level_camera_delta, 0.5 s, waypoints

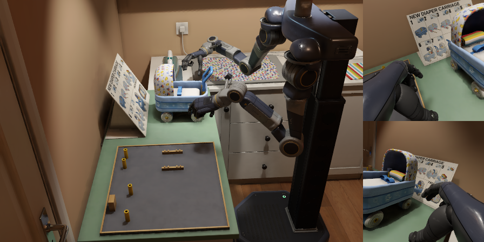R 30 836 1858, -22 74 -64, -81 -50 -30, 80, tips 15 -1 124, 23 94 125, 7 94 125, -10 40 66, -22 39 60. L 55 817 1363, -14 88 45, 99 17 -3, 55, tips 15 1 124, 15 -94 125, 6 -44 74, -10 -40 66, -21 -39 59. Base. Camera 973, -2 53 85, 100 3 0

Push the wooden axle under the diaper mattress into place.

R517485516502492513501t500500500i501500500m500500500r500500500l500499499 L507494494499500500499t501500500i500501500m500500500r500500500l500500500 B500500500
